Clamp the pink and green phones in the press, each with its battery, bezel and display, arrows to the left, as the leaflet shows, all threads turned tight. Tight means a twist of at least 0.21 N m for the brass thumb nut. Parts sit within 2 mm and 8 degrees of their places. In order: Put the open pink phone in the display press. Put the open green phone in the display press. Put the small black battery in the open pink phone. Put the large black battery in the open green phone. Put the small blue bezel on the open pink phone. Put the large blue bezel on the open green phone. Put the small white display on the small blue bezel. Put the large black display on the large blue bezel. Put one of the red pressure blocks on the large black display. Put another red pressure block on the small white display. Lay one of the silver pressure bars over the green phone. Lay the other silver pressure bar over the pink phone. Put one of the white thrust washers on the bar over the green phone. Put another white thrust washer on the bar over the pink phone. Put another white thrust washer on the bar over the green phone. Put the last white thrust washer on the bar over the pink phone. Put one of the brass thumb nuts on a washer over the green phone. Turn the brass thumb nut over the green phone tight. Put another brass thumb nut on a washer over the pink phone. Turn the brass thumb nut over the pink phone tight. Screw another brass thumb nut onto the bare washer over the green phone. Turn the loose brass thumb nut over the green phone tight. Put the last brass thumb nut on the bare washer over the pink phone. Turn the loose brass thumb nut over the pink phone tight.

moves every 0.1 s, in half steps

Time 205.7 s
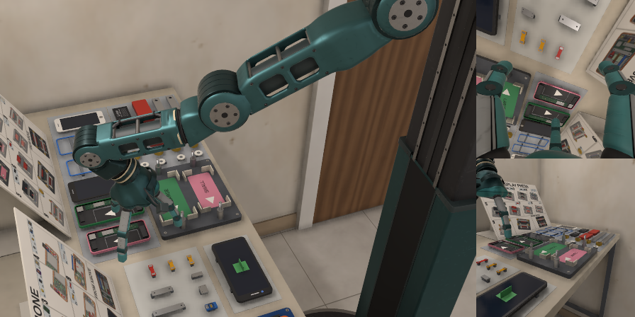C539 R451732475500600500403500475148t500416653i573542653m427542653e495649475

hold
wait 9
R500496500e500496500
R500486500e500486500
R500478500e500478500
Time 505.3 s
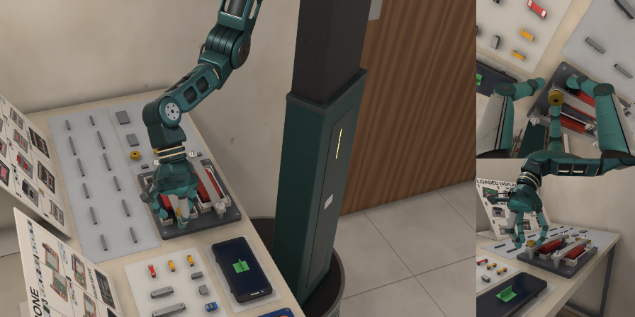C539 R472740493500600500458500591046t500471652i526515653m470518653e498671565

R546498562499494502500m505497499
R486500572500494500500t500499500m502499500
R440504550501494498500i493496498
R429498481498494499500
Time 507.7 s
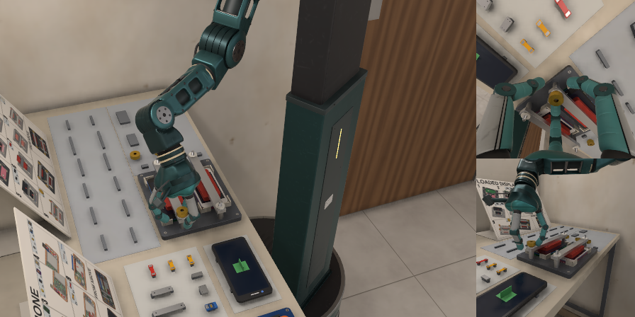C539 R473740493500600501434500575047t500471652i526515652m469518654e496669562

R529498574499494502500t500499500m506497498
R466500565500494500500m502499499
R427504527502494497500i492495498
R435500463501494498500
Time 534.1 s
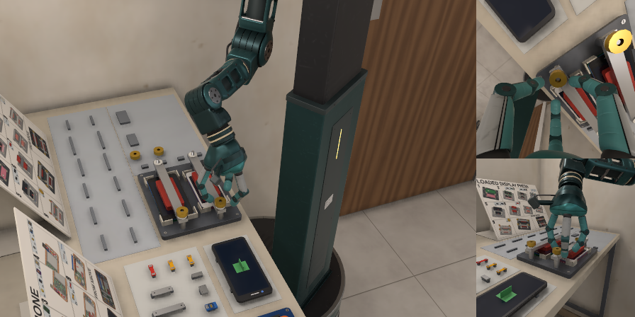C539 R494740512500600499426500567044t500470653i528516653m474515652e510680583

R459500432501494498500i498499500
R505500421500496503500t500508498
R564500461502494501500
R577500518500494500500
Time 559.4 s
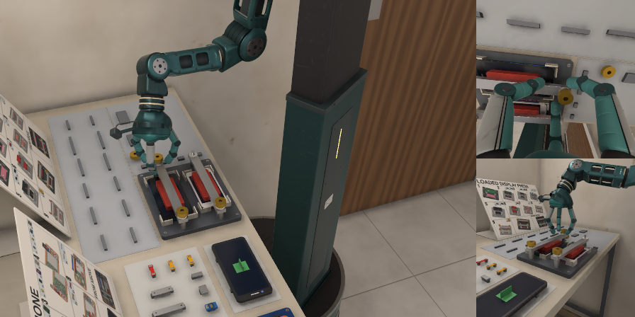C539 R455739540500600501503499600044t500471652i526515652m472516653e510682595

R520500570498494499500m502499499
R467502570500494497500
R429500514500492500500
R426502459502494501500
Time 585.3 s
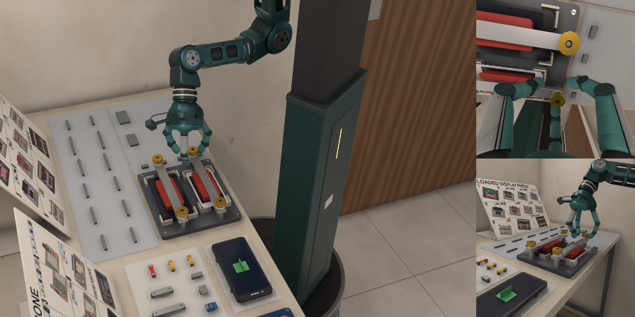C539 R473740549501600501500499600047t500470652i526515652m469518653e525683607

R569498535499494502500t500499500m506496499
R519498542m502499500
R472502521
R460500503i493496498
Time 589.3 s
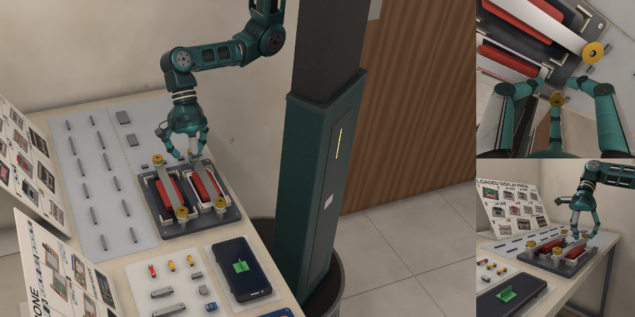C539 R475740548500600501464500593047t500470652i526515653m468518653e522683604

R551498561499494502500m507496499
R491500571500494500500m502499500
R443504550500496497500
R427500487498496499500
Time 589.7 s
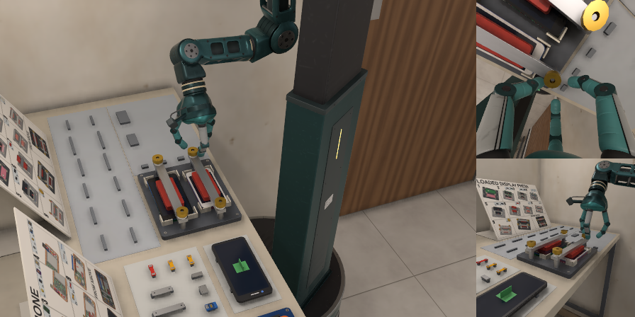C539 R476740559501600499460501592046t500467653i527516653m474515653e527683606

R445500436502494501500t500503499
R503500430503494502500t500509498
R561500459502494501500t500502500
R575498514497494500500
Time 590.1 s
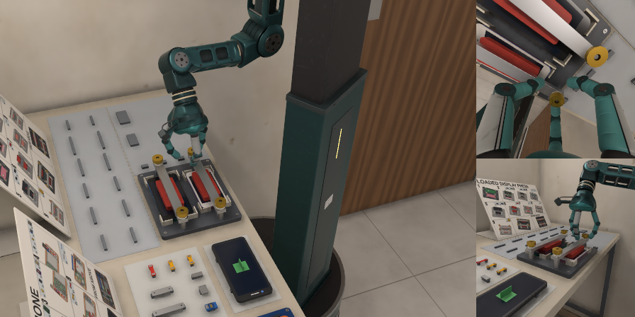C539 R475740548500600501455499590047t500470652i526515653m469518654e521683603

R546498565497496500500t500499500m506496498
R484500568498496499500m502499499
R439504544500494497500
R429500481500494500500
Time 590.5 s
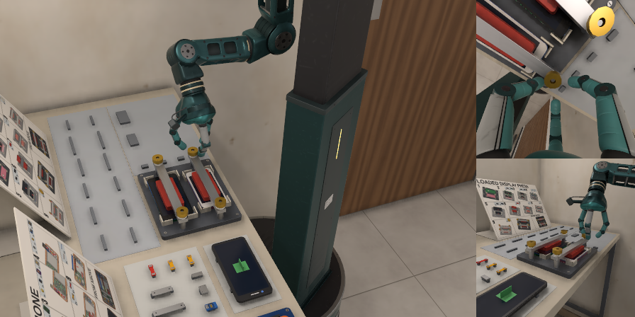C539 R475740559501600499452501587046t500467653i527516653m474515652e524683605

R453500432502494501500
R505500426502496501500t500508498
R560502460502496501500
R552498504t500501500
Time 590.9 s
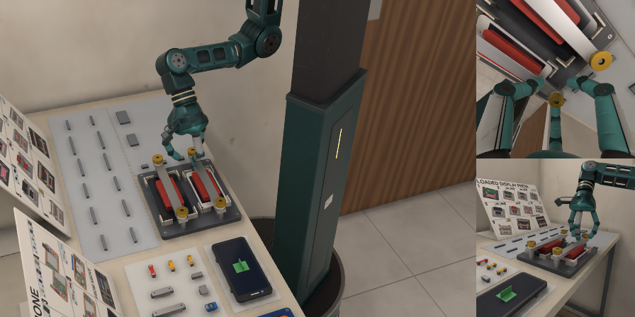C539 R475741548501600501448499585048t500470652i526515653m468519654e519683602

R504496538m508496499
R486500535498500499500m502499500
R488502513
hold
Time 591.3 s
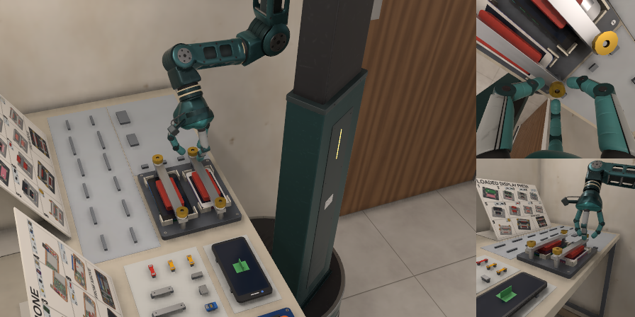C539 R476740554500600500447500585043t500470652i526515653m474515652e522683604

hold
Rt500503500i497499500m502499500
Rt500505500i496497500m504497500
Rt500505500
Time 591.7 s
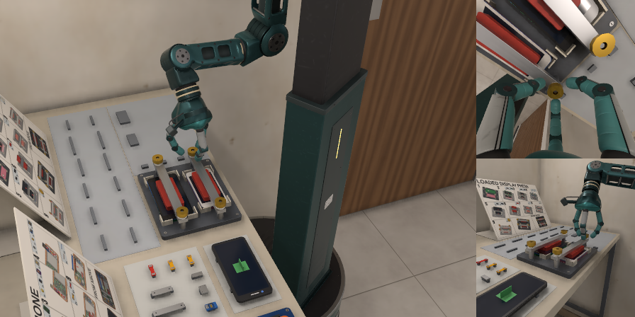C539 R475740554500600500447500585038t500473652i524514653m476514653e521683604

Rt500505500i496497500m504497500
Rt500505500i496497500m504497500
Rt500505500i496497500m504497500
Rt500505500i495497500m505497500
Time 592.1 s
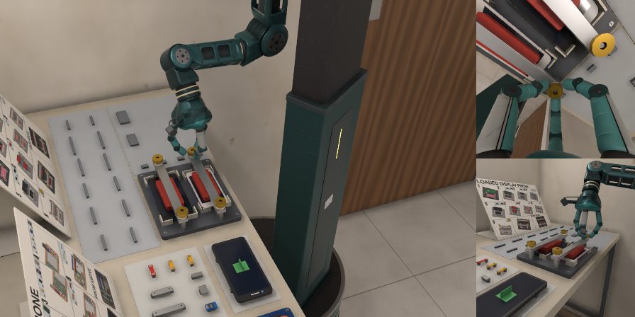C539 R475740554500600500447500585027t500479653i519511653m481511653e522683604

Rt500499500i495497500m505497500
Rt500501500i499499500m501499500
Rt500511495i488493493m512493493
Rt500521490i477486485m523487485
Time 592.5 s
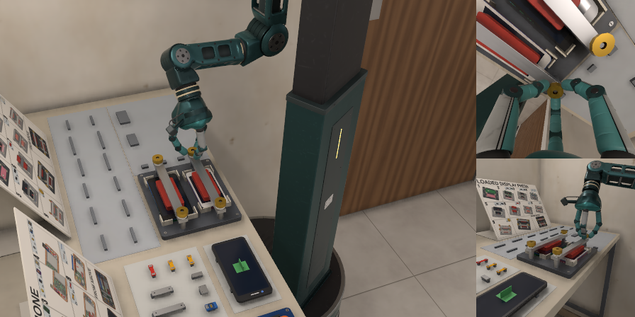C539 R475740554500600500447500585023t500480653i517510653m483510653e521683604

Rt500526485i469482477m530482477
Ri470483478
Ri471483479
Rt500524487
R502500501
hold
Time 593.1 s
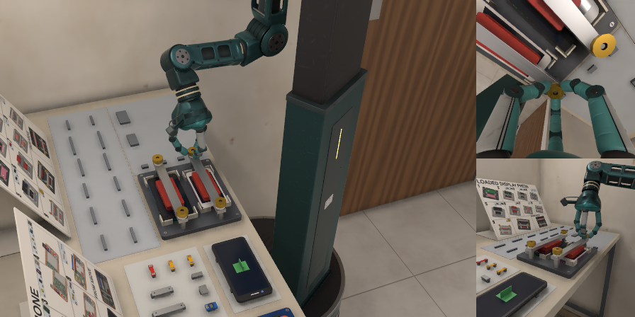C539 R475741553500600500447500585020t500482652i516509652m484509652e521683604

hold
hold
hold
R502502501
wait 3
R502502501500506500500
R502502501500528500500
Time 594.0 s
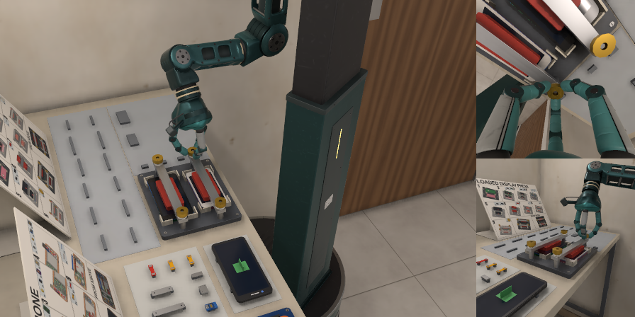C539 R475741553500600500448500586020t500482652i516509652m484509652e522683604

R502502501500552500500
R502502501500574500500
R502502501500588500500
R502502501500594500500
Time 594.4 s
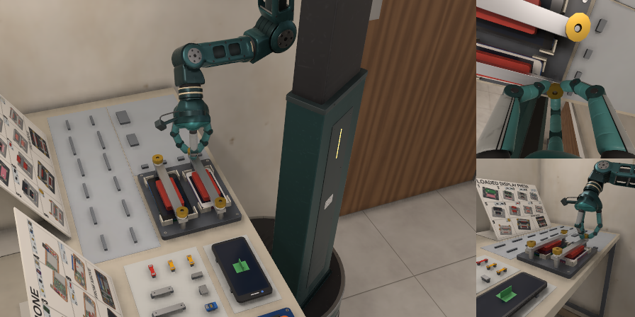C539 R475741554501600501494499600019t500481652i515509652m485509651e528682608

R500502497499590502500m528483480
R500500497499570502500
R498500496499548502500
R497500498499526502500t500526486i472483480m527484481
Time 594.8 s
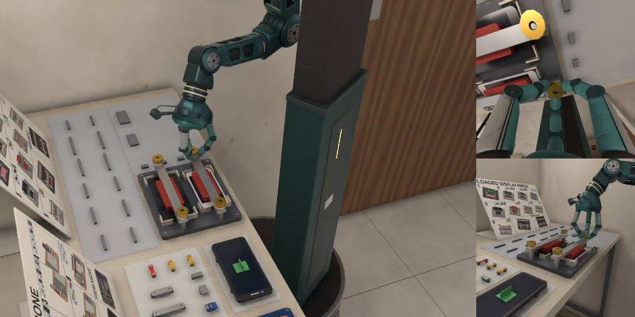C539 R476741553501600500543500590019t500482652i517510652m486508651e532681613

Ri470482479m526484481
R496500502
hold
Rt500518490i476485485m520488487
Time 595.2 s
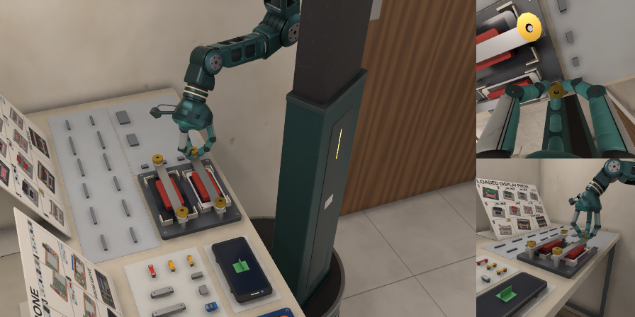C539 R476741553500600499546500589019t500482652i517510652m486508651e532681614

Rt500506497i491495496m507496496
Rt500499500i500500501m499500500
Rt500499500i501500500
Rt500499500i501501500m499500500
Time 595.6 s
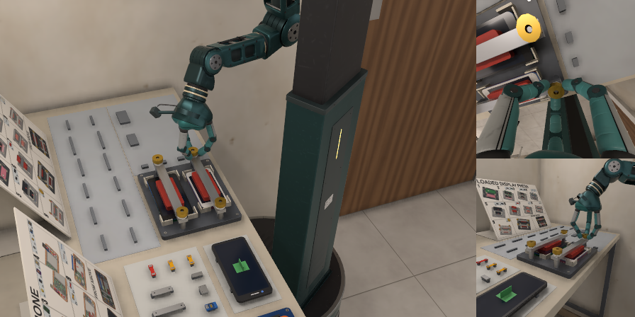C539 R475741553500600499547500588024t500480652i519511653m483510652e532681614

Rt500499499i502501499m499501499
Rt500495500i505503500m496502500
Rt500492500m493504500
Rm493504501
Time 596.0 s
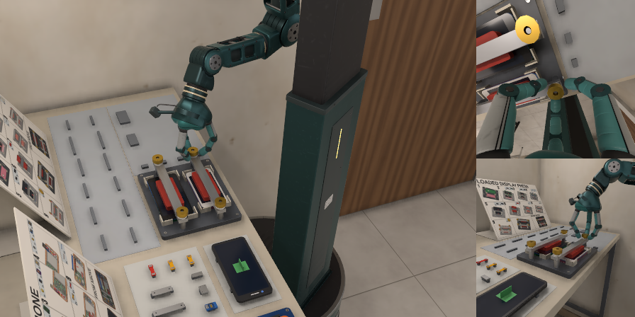C539 R475741554500600500547500588035t500473652i523513653m478512652e532681614

Rt500497500m496502501
hold
hold
R500482500t500495500i506503500m495503500
R499460504t500489500i510506500m490506500
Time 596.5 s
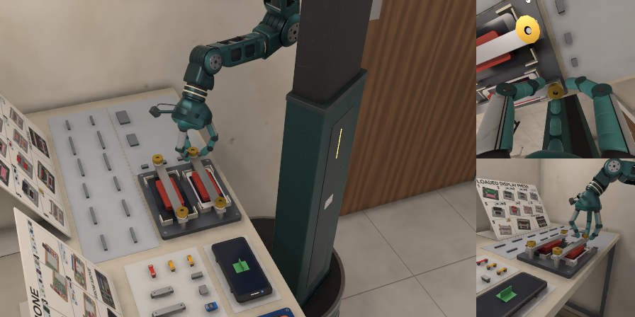C539 R475739554500600499547501588041t500471652i525514653m475514652e532681614

R497440518t500484500i514508500m486508500
R493430532t500483500i516509500m485509500
R489432552t500483500i516509500m484509500
R487442563503500500500t500483500i516509500m484509500
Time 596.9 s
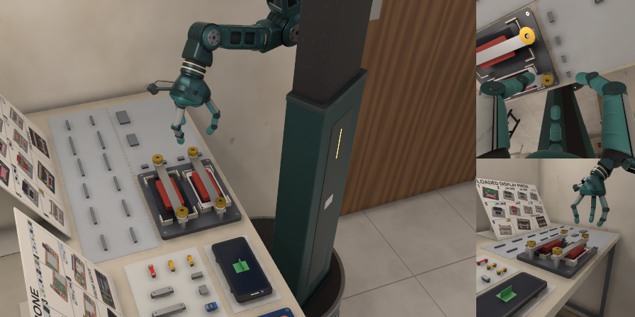C539 R474725560500600499547501588081t500450653i542524653m458524653e535681613

R485448564t500482500i516509500m484509500
R486454555t500483500i516509500m484509500
R490470540t500483500i516509499m484509499
R494484521t500483500i516509499m484509499
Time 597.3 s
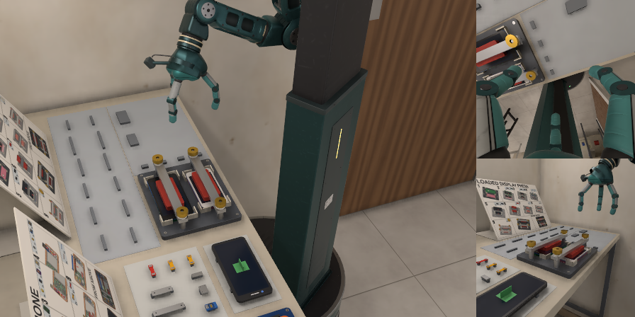C539 R471716572500600500547500588127t500428653i562536653m438536653e538681609

R497494508t500489500
Rt500494500
hold
hold
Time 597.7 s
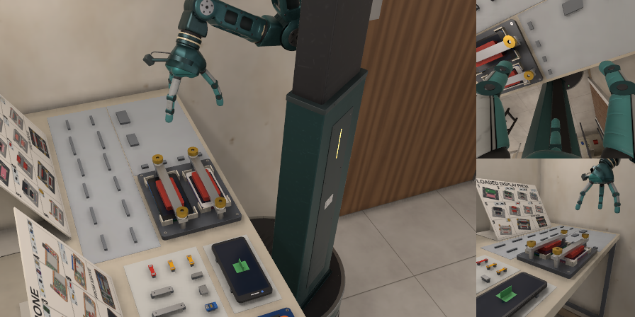C539 R471715573500600500547500588148t500416653i573542652m427542652e537681609

hold
hold
hold
hold
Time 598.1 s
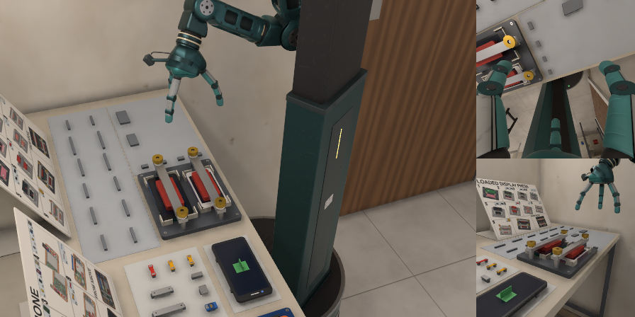C539 R471715573500600500547500588148t500416653i573542652m427542652e537681609

hold
hold
hold
hold
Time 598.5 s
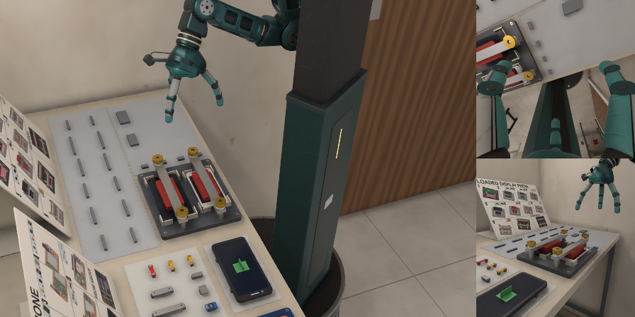C539 R471715573500600500547500588148t500416653i573542652m427542652e537681609

done
